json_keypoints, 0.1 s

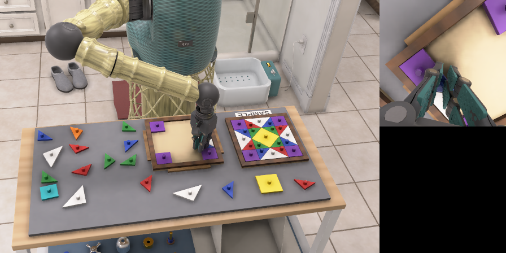R 616 -7 887, 0 0 -100, -79 -62 0, 12. Base. Camera 1800 -341 2124, -71 17 -68, 18 98 6
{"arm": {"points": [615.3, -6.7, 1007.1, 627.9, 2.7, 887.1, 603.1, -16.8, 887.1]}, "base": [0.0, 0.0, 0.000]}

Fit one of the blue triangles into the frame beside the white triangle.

{"arm": {"points": [615.5, -6.0, 1006.9, 634.2, 8.2, 886.9, 597.3, -20.8, 886.9]}, "base": [0.1, 0.0, 0.000]}
